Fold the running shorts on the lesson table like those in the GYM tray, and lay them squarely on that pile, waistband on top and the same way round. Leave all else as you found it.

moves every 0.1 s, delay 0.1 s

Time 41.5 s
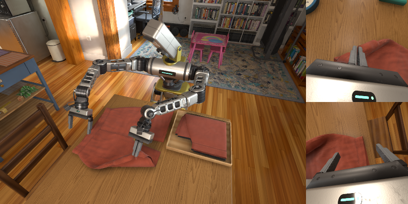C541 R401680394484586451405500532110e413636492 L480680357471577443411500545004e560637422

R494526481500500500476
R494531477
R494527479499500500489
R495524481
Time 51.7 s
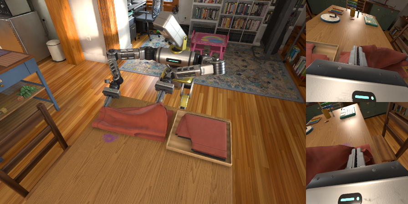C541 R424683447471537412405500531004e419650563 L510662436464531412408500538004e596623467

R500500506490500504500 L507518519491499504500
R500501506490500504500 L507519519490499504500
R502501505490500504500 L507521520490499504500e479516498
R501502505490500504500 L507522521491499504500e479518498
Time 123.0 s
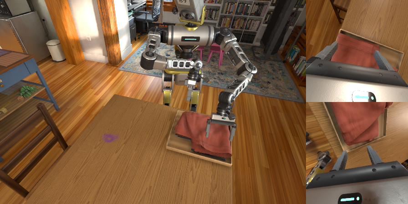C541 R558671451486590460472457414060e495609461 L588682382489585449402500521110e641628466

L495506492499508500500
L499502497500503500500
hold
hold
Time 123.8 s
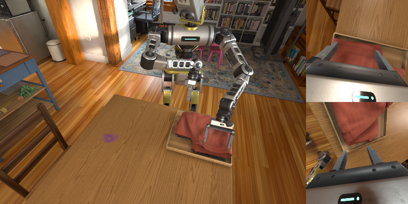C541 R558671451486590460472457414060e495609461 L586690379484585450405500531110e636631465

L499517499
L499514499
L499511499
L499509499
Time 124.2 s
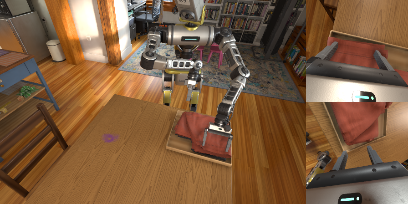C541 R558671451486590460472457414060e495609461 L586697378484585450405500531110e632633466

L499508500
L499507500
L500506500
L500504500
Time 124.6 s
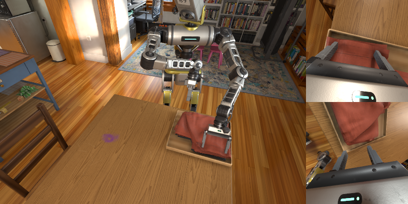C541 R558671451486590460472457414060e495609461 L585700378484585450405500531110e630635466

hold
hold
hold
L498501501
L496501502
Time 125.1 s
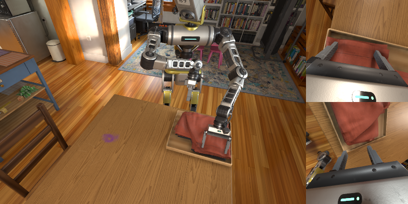C541 R558671451486590460472457414060e495609461 L585700378484585449405500531110e630635466

L495501502
L495501502
hold
L497500501
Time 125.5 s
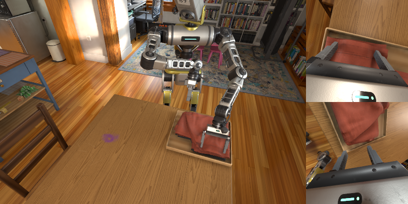C541 R558671451486590460472457414060e495609461 L584701379484585449405500531110e629635466

L498498501
L499495501
L500491500
L501489500
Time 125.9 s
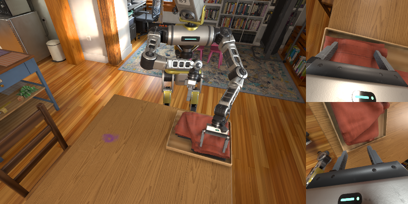C541 R558671451486590460472457414060e495609461 L583699379484585450405500531110e630635466

L501492500
hold
hold
hold
L501488502
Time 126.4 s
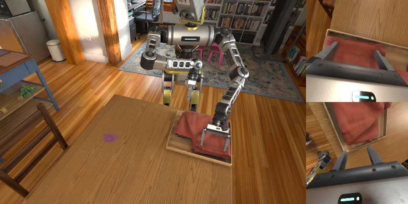C541 R558671451486590460472457414060e495609461 L583697379484585450405500531110e631634466

L502477504
L504472506e519488499
L505473508
L506475509
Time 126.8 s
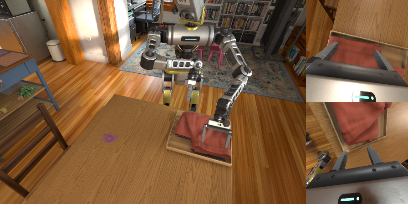C541 R558671451486590460472457414060e495609461 L584689381484585449405500531110e636631466

L506476509
L507477511503500499500
L508478513505500498500
L509479515506500498500
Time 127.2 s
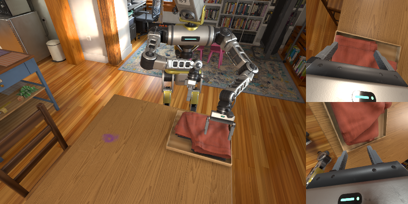C541 R558671451486590460472457414060e495609461 L587678386484586451405500531110e643628466

L510480517507500498500
L511480518507500498500
L511480520506500498500
L513481522506500498500
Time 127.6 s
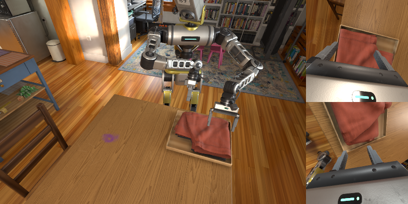C541 R558671451486590460472457414060e495609461 L591669393487590459405500531110e649623467

L513481523507500498500
L514482524507500498500e515488504
L515484526507500498500e517488506
L517485528507500497500
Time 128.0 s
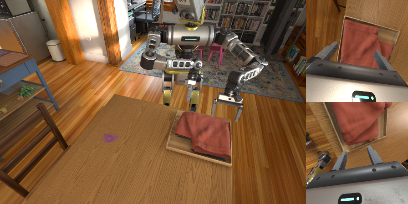C541 R558671451486590460472457414060e495609461 L596661403489594467405500531110e655619469

L516486526506500498500
L510491516504500499500
L503497506
hold
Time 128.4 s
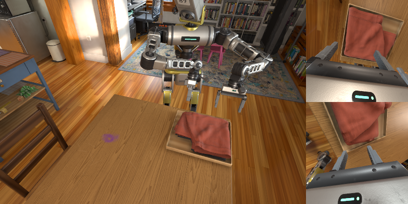C541 R558671451486590460472457414060e495609461 L602655413492596475405500531110e661616472

hold
hold
hold
R495494503501503498510
R490488507501506497520
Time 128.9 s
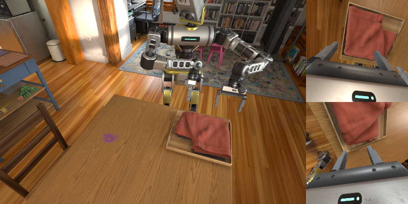C541 R558671451486590460472457414060e495609461 L602655413492597476405500531110e661616472

R488485508501507497500
R488485508501507497510
R488485508501507497500
R488485508502507496510
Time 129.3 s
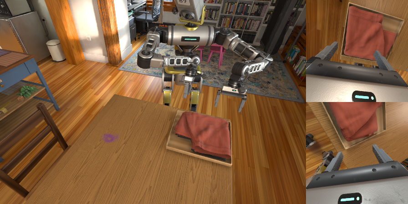C541 R553665454487592462462460416090e489607462 L602655413492597475405500531110e661616472

R488485508502507496500
R488485508501507497510
R488485508501506497500e486489504
R489486507501506497500e487486504
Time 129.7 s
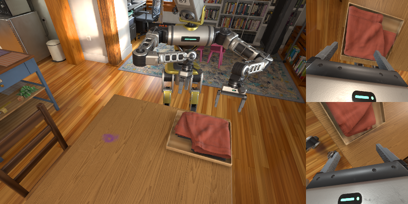C541 R548658457488593466452465420110e483605464 L602655413492597476405500531110e661616472

R493492504e493488502
R498497501e499494501
hold
R500500500
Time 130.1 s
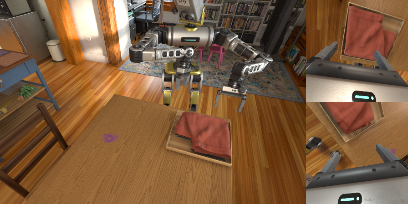C541 R545654459489594467447467422110e480601465 L602655413492597476405500531110e661616472

hold
hold
hold
hold
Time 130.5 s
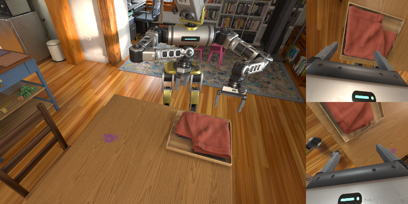C541 R545655459489594467447467422110e480601465 L602655413492597476405500531110e661616472

hold
hold
hold
hold
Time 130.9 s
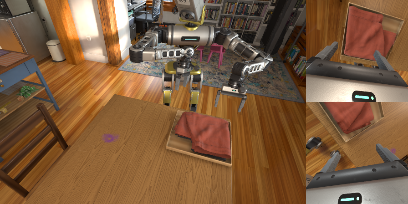C541 R545654459489594467447467422110e480601465 L602655413492597475405500531110e661615472

hold
hold
hold
hold
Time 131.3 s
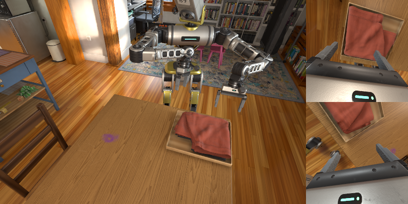C541 R545654459489594467447467422110e480601465 L602655413492597475405500531110e661615472

done
